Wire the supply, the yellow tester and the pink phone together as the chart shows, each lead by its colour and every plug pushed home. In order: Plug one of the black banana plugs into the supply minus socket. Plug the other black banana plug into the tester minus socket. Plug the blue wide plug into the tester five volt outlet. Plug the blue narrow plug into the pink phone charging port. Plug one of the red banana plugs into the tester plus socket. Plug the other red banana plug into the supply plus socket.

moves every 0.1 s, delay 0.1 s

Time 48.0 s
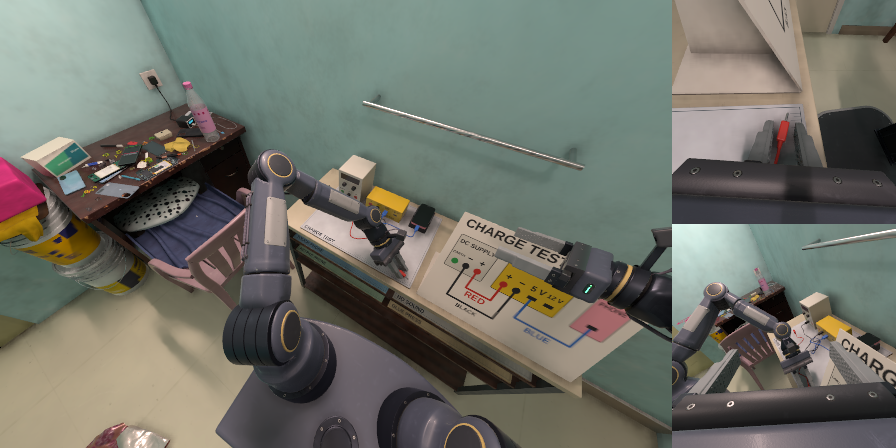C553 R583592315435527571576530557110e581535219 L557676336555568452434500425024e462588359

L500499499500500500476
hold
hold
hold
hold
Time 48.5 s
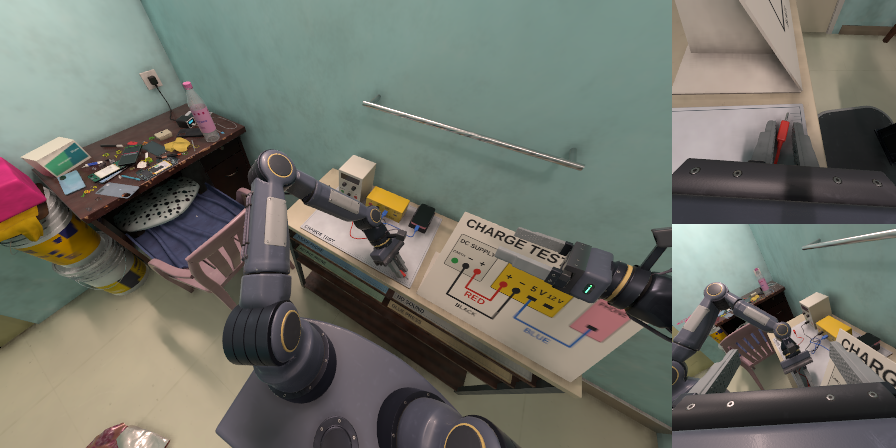C553 R583592315435527571576530557110e581535219 L557676336555568452434500425013e462588359

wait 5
L499500500
hold
hold
L495487499501496500500
L491475501501491500500
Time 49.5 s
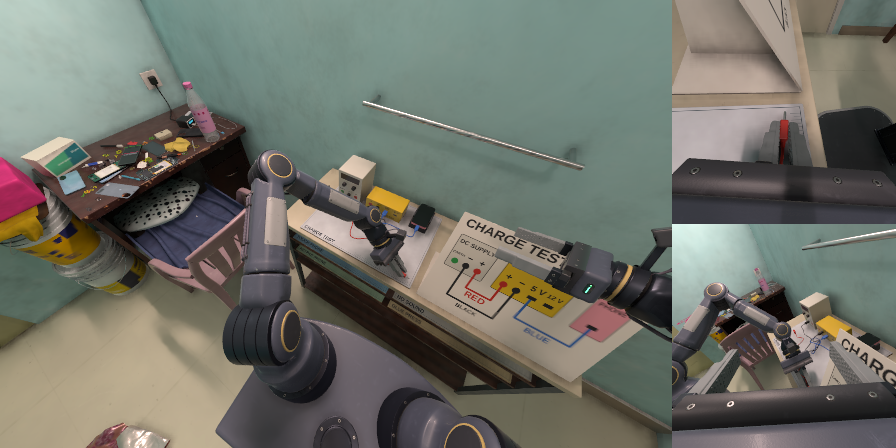C553 R583592315435527571576530557110e581535219 L556675336555568452435500424010e462589359

L488474513500483500500
L487481527499477500500
L485485535500474499500
L485488537500473499500
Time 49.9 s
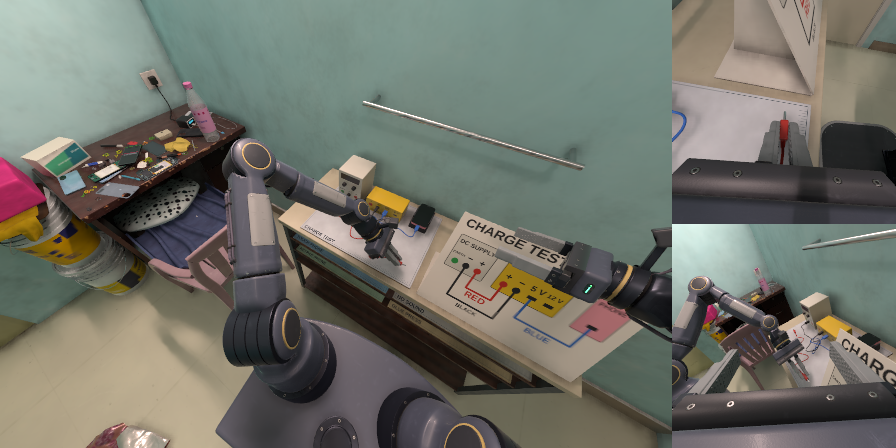C553 R584592315435527571576530558110e581535219 L551666345566568469458500409010e453578354

L485490537500473500500
L485491538500473500500
L484493538501473500500
L483495538501473500500
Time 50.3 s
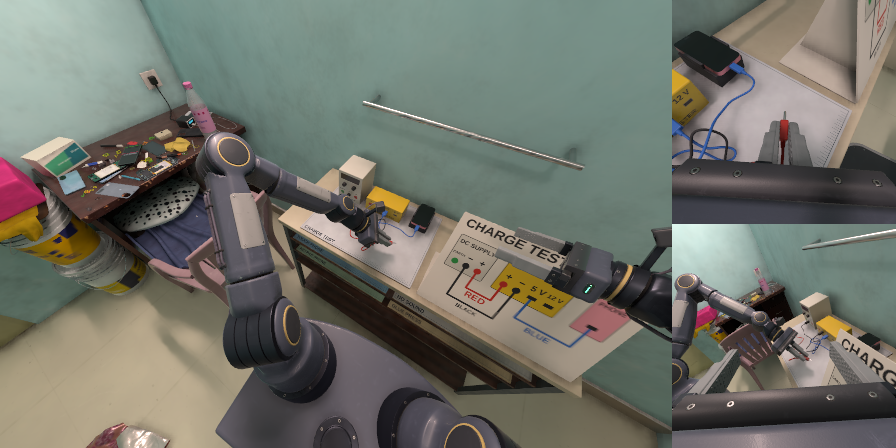C553 R584592315435527571576530558110e581535219 L545661361573568498498500400010e445571348

L483496538500473500500
L483498538500473500500
L482500538500472500500
L482502538501472500500
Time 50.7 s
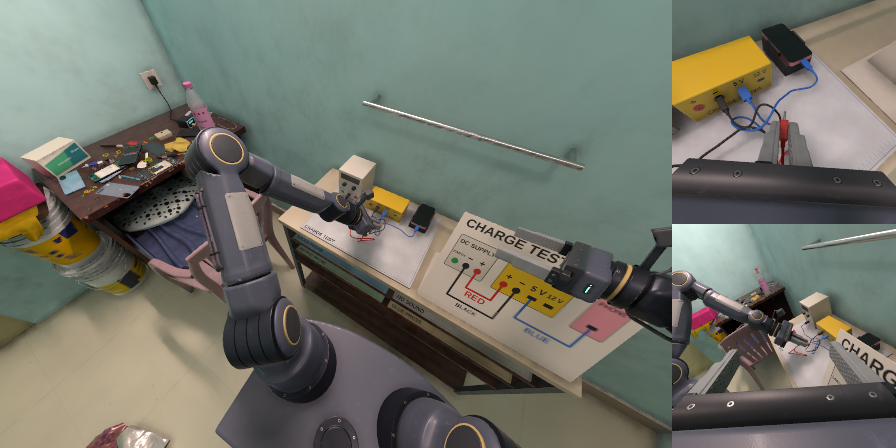C553 R584592315435527571576530557110e581535219 L538661378568568527538500407010e443567345

L481502538501472501500e518492499
L482504536500473501500e523492500
L488509531500476500500e524500506
L494514526501479500500e524509512
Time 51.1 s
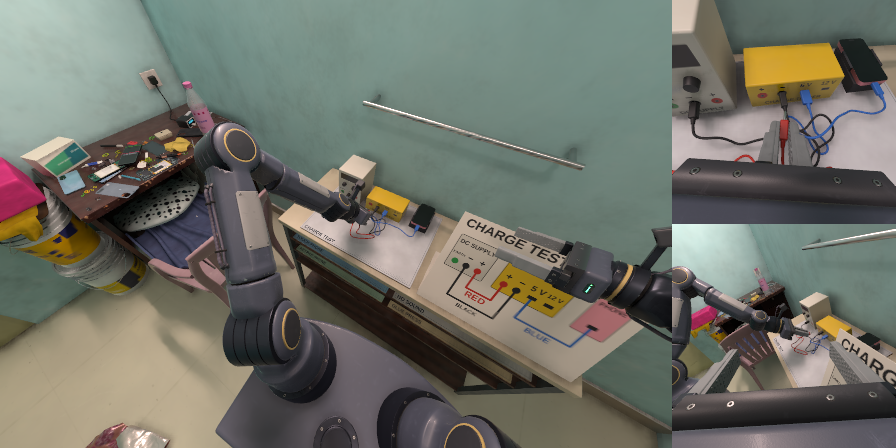C553 R584592315435527571576530557110e581535219 L530662395551568552572500430010e450564345

L502514520501485500500
L506511515500492500500
L505505508500497500500
hold
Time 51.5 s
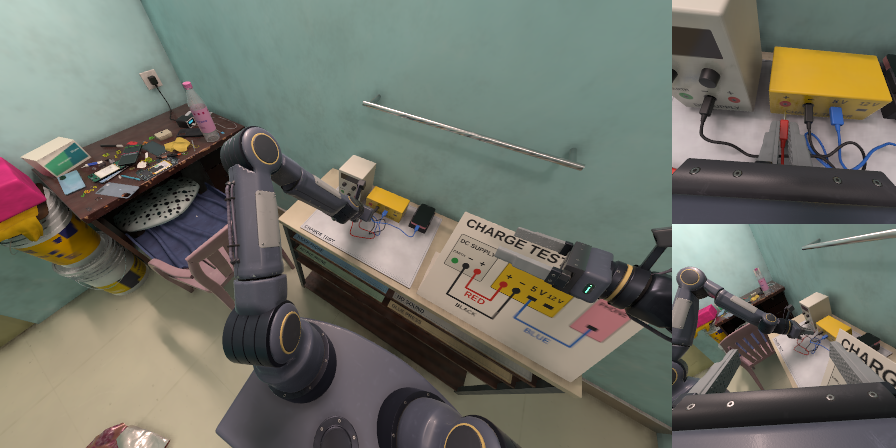C553 R583592315435527571576530557110e581535219 L531668403540568561583500445010e458568349

hold
L500499499
hold
L501499501
L503498503
L503498504
